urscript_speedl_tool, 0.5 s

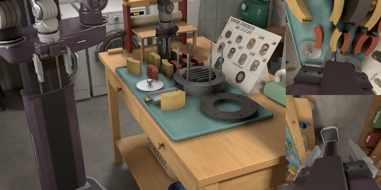R -326 489 1173, 0 100 0, -81 0 -58, 94. L 94 639 1800, 0 100 0, 95 0 31, 15. Base. Camera 792, -2 45 90, 100 4 0

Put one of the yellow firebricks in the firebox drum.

speedl(in_tool([0.000, 0.000, 0.000, 0.00, 0.00, 0.00]), a=5) # right
rq_move(0) # right
speedl(in_tool([0.000, 0.000, 0.000, 0.00, 0.00, 0.00]), a=5) # left
rq_move(131) # left
set_base([0.000, 0.000, 0.000])
